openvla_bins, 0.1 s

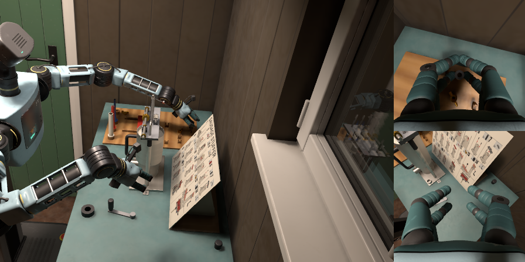R -175 147 1141, 34 30 89, 78 43 -44, 28, tips 19 -22 131, 19 22 131, -19 22 131, -19 -23 131. L -12 -50 1839, 58 52 63, 30 58 -76, 0, tips 19 6 131, 19 -7 130, -19 -14 131, -19 15 131. Base. Camera 1870, 13 -81 -57

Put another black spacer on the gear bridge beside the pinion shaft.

128 128 128 128 128 128 65 128 128 128 128 128 128 128 128 128 128 128 128 128 128 128 128 128 128 0 128 128 128 128 128 128 128 128 128 128 128 128 128 128 128
